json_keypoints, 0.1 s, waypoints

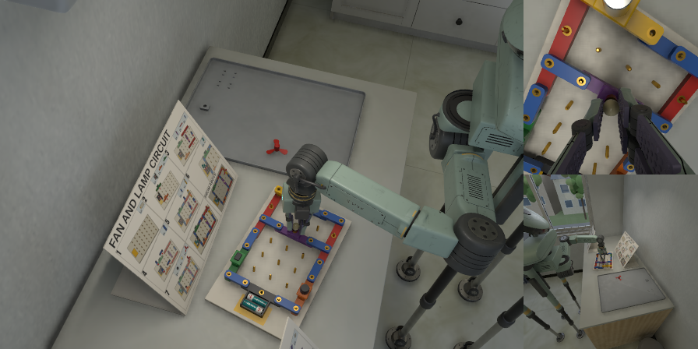R 555 269 78, 1 1 -100, -95 -31 -1, 17. Base. Camera 485 939 1227, 14 -56 -82, -96 -28 3
{"arm": {"points": [553.6, 268.2, 197.8, 572.0, 274.8, 78.0, 537.3, 263.3, 77.6]}, "base": [0.0, 0.0, 0.000]}

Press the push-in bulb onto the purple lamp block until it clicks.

{"arm": {"points": [554.9, 269.5, 183.8, 568.5, 273.7, 63.7, 540.8, 264.5, 63.8]}, "base": [0.0, 0.7, 0.000]}
